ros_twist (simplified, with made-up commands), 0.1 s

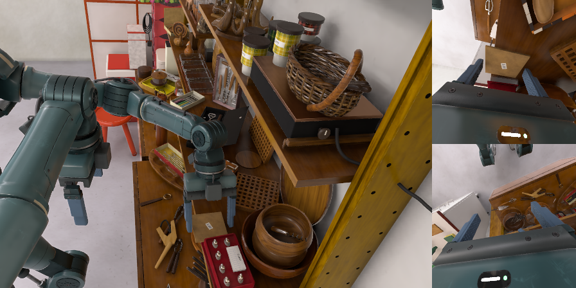R 348 -53 1046, 0 0 -100, 0 100 0, 110. L 589 -4 905, 8 -39 -92, 98 17 1, 86. Camera 516 -498 1535, 10 78 -62, 99 -4 10

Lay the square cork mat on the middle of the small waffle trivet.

right_twist: {linear: {x: 0.000, y: 0.000, z: 0.000}, angular: {x: 0.00, y: 0.00, z: 0.00}}
right_gripper: {position: 0.110}
left_twist: {linear: {x: 0.000, y: 0.000, z: 0.000}, angular: {x: 0.00, y: 0.00, z: 0.00}}
left_gripper: {position: 0.072}
